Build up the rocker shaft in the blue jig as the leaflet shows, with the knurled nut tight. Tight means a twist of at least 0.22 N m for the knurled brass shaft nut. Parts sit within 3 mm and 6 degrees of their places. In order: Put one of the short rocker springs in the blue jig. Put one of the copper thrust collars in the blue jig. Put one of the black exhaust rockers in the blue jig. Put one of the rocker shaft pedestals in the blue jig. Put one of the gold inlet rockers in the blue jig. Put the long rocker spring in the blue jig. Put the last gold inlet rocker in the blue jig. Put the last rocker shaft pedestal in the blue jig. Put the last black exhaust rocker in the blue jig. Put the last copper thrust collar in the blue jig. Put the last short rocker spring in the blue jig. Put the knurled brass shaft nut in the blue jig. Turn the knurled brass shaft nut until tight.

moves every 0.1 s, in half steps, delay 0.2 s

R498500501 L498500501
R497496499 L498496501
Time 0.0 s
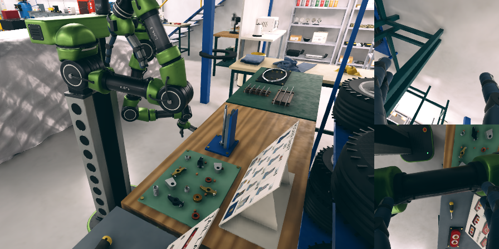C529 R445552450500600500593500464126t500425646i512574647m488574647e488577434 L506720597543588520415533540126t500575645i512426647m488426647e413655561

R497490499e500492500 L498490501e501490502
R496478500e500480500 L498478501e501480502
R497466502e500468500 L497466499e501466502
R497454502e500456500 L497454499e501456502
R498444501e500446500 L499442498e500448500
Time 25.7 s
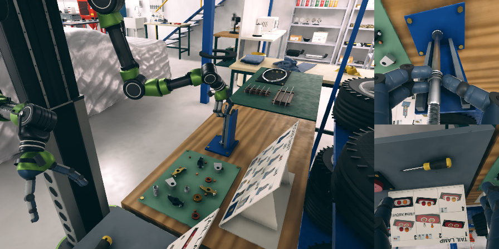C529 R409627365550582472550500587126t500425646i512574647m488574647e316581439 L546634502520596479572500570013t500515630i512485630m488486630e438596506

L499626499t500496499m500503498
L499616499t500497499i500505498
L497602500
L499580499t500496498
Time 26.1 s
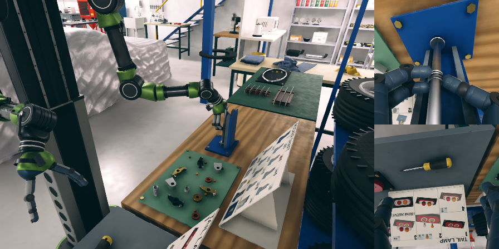C529 R409627365550582472550500587126t500425646i512574647m488574647e316581440 L546653502524594475572500570013t500515629i512485630m488486630e434597507

L497560500i500504498
L500536500t500499500i500501500m500501500
Lt500501500i500499500m500499500
Lt500503500i500498500m500498500
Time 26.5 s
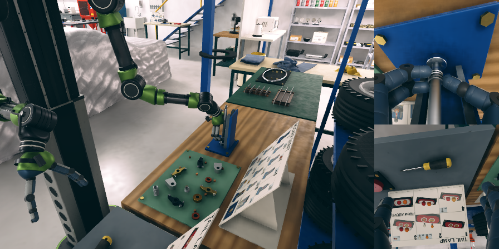C529 R409627365550582472550500587126t500425646i512574647m488574647e316581439 L546667502524594475572500570013t500515629i512485631m488486630e436596507

Lt500504500i500496500m500497500
L497500500m500497500
Li500498500
Lm500498500
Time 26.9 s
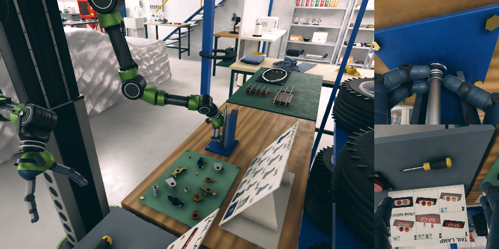C529 R409627365550582472550500587126t500425646i512574647m488574647e316581439 L546669502524594475572500570017t500518630i512483631m488484630e437596507

hold
hold
L487476512
L473454527t500504500i500496500m500496500
L446440553501502501500t500506500i500494500m500494500
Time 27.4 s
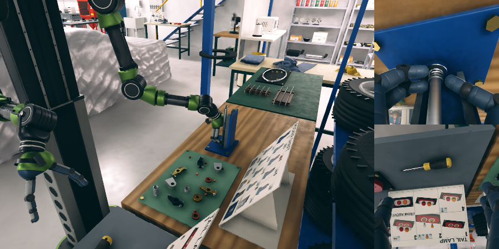C529 R409627365550582472550500587126t500425646i512574647m488574647e316581439 L546670502524594475572500570021t500520630i512481631m488481630e436596507

L422438569504506504500m500494500
L407444542508512506500
L404452497511516506500
L425470433512520508500
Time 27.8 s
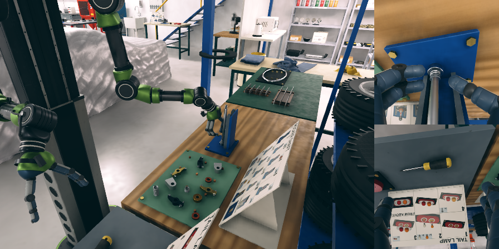C529 R410627365550582472550500587126t500425646i512574647m488574647e316581439 L538661509523594476573500569032t500525630i512476631m488476631e428598508

L451488384514522509500
L474502352516524510500
L486508339518526511500
L488512335519526510500
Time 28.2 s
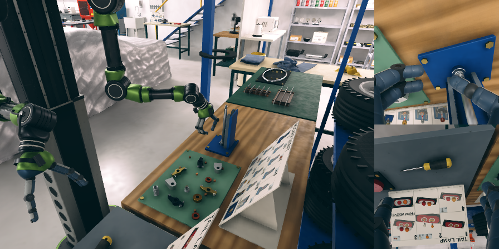C529 R409627365550582471550500587126t500425646i512574647m488574647e316581439 L526657500517597481580498561034t500526630i512475631m488475631e418598508

L489512334516526510500
L486512333517526507500
L486510333517524507500
L485512338515524505500
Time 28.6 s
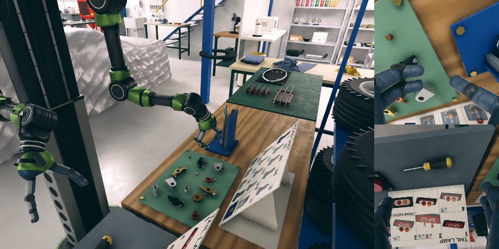C529 R410627365550582472550500587126t500425646i512574647m488574647e316581439 L525659474509599489587497549034t500526630i512475631m488475631e424598506

L486514342515522505500
L487518359512518505500
L490522380508514503500
L491528414505508503500
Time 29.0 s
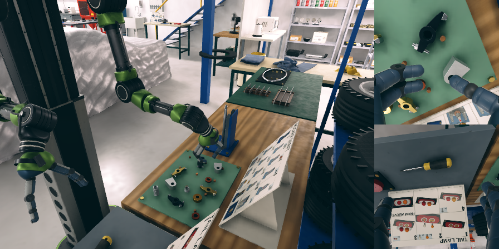C529 R409627365550582472550500587126t500425646i512574647m488574647e316581439 L523661449506600498593495537034t500526630i512475631m488475631e434596497

L494530444503506500500
L495522470
hold
hold
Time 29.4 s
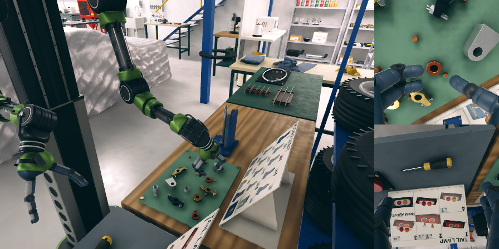C529 R409627365550582472550500587126t500425646i512574647m488574647e316581439 L522665435504600502595495532034t500526630i512475631m488475631e441593487

hold
hold
L500512503
L500522503
L501530504
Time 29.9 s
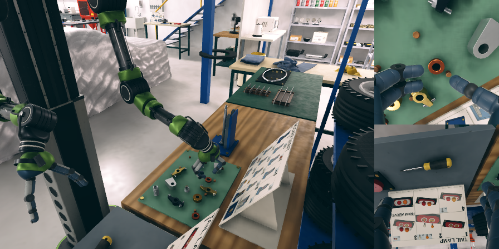C529 R409627365550582472550500587126t500425646i512574647m488574647e316581439 L522666434505600501595495531034t500526630i512475631m488475631e442593486

L501530504
L501526504
L500522503t500495500i500504500m500504500
Li500505500m500505500
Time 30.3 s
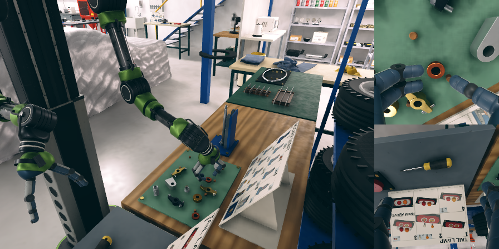C529 R409627365550582472550500587126t500425646i512574647m488574647e316581439 L522670434504600501595495531034t500526630i512475631m488475631e443592485

L499508501t500495500i500505500
Lt500495500i500505500m500505500
Lt500495500i500505500m500505500
Lt500495500i500505500m500505500
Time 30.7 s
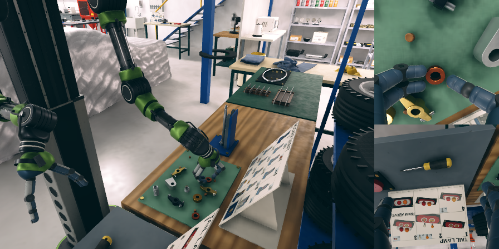C529 R409627365550582472550500587126t500425646i512574647m488574647e316581440 L522673434504600501595495531025t500521630i512479631m488479631e443592484

Lt500495500i500505500m500505500
Lt500499499i500501499m500501500
Lt500498498i500502498m500501499
Lt500496497i500503497m500503498
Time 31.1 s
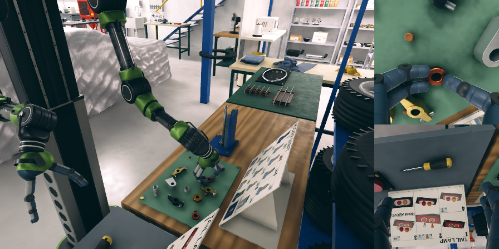C529 R409627365550582472550500587126t500425646i512574647m488574647e316581439 L522673434505600501595495531017t500517630i512483632m488483631e443592484

L499496501i500504498
L498470504t500495498m500504498
L499440508500498500500
L508410527500494500500
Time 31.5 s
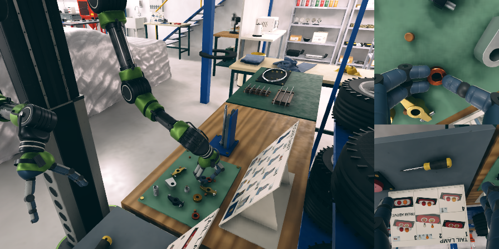C529 R409627365550582472550500587126t500425646i512574647m488574647e316581439 L522673434505600501595495531015t500516629i512483630m488483631e443592484

L515394551500488500500
L524390572500484500500
L527392585500480500500
L531396595501478501500
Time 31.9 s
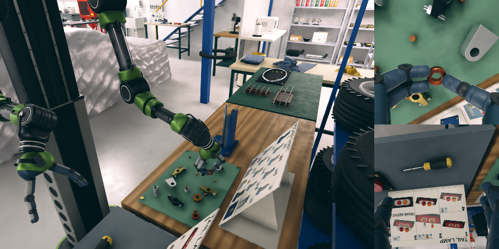C529 R409627365550582472550500587126t500425646i512574647m488574647e316581440 L523662437505600501594495534015t500516629i512483631m488484631e441593488

L532398600501476501500
L533398601501476501500
L532398600500474500500
L533398601500474500500
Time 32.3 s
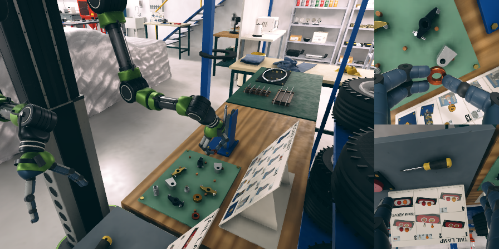C529 R409627365550582472550500587126t500425646i512574647m488574647e316581440 L528646451504600502589495544015t500516629i512483631m488484631e440594492

L532400603500472500500
L533402604501474501500
L536408607503474500500
L537418611503476500500
